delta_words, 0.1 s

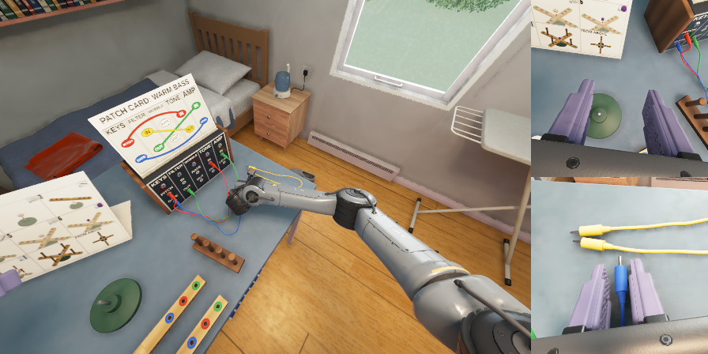R -52 669 467, 18 56 81, 98 0 -21, 23. L -432 333 28, -24 77 59, 93 0 38, 50. Base. Camera 688, 0 81 59, 100 0 0

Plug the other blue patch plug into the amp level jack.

R down 2 tipaway 0 L right 0 B500500500
